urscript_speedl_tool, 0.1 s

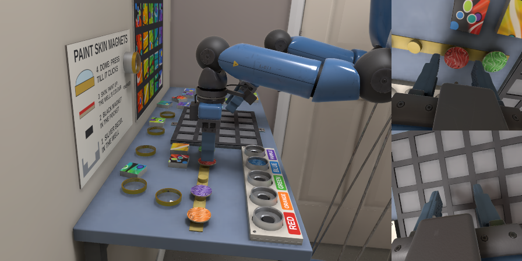R 121 288 962, -52 85 5, 9 0 100, 53. L 43 324 701, 1 100 0, 9 0 100, 53. Base. Camera 362, 1 36 93, 100 -4 0

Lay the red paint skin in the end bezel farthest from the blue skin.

speedl(in_tool([0.000, 0.000, 0.000, 0.00, 0.00, 0.00]), a=5) # right
rq_move(112) # right
speedl(in_tool([0.005, 0.000, 0.007, 0.00, 0.00, 0.00]), a=5) # left
rq_move(111) # left
set_base([0.000, 0.000, 0.00])
